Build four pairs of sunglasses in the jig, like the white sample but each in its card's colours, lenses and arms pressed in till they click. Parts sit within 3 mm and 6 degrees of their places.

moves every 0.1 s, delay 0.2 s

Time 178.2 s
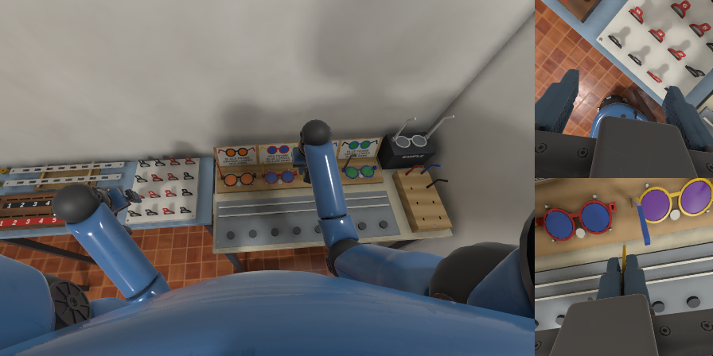C562 R528678361500599510600499506007e545643280 L392659318478593531582500558094e445647245

R499500517
R500499506
hold
hold
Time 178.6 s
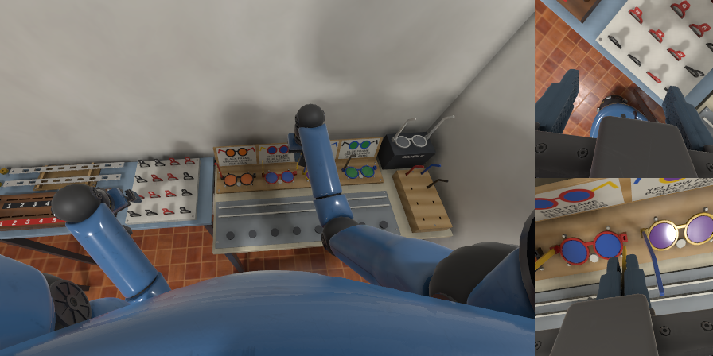C562 R526679373499600509600500506007e542638291 L392659318478593531582500558094e445647244

R500500500
R500505501
R500512501
R500516500
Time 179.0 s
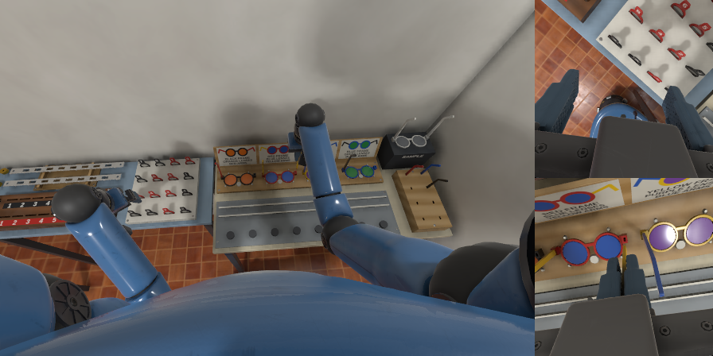C562 R526678373499600510600500506007e542638292 L392659318478593531582500558094e445647245

R500515499
R500509499
R500504500
hold
